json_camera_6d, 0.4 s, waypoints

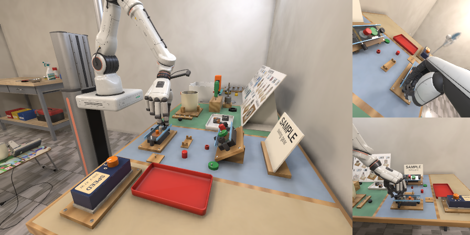R -52 14 753, 3 94 34, -23 34 -91, 18, tips 21 43 177, 34 81 179, 9 83 178, -14 57 94, -30 56 84. Base. Camera 340, -3 -94 -34
{"arm": {"position": [-0.052, 0.014, 0.753], "rotation": [0.973, 0.052, -0.226, -0.231, 0.339, -0.912], "gripper": 0.018, "thumb": [0.021, 0.043, 0.177], "index": [0.034, 0.081, 0.179], "middle": [0.009, 0.083, 0.178], "ring": [-0.014, 0.057, 0.094], "little": [-0.030, 0.056, 0.084]}, "base": [0.000, 0.000, 0.000]}

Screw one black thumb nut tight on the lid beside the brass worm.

{"arm": {"position": [-0.050, 0.015, 0.753], "rotation": [0.463, 0.293, -0.837, -0.886, 0.182, -0.426], "gripper": 0.000, "thumb": [0.022, 0.055, 0.174], "index": [0.032, 0.075, 0.176], "middle": [0.009, 0.078, 0.176], "ring": [-0.014, 0.057, 0.090], "little": [-0.030, 0.056, 0.080]}, "base": [0.000, 0.000, 0.000]}
